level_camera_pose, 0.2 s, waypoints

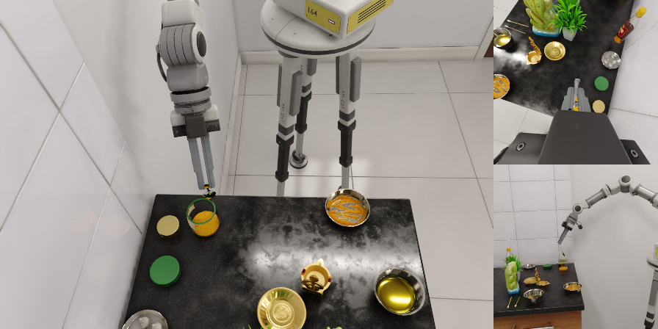R -126 593 405, 5 85 -53, -98 -5 -18, 7. Camera 1677, -7 80 59, 100 8 0
R468648351505585447402495482007

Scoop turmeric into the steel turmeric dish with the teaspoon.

R464648351499579439400496497000
